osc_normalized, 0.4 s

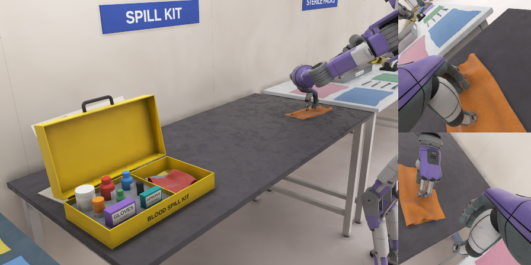R 458 -228 172, 0 0 -100, 81 59 0, 36, tips 15 21 125, 24 72 126, 6 72 125, -10 40 66. L 487 -16 32, 0 -2 -100, 14 99 -2, 44, tips 15 -17 124, 23 -76 126, 6 -76 126, -10 -40 66. Base. Camera -469 1860 649, 66 -67 -35, -72 -69 -4

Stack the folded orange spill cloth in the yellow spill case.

[0.000, 0.000, 0.000, 0.000, 0.000, 0.000, 0.25, 0.000, 0.000, 0.000, 0.000, 0.000, 0.000, 0.000, 0.000, 0.000, 0.000, 0.000, 0.000, 0.001, 0.002, -0.052, 0.000, 0.000, 0.000, 0.09, 0.000, 0.000, 0.000, 0.000, 0.000, 0.000, 0.000, 0.000, 0.000, 0.000, 0.000, 0.000, 0.000, 0.000, 0.000]
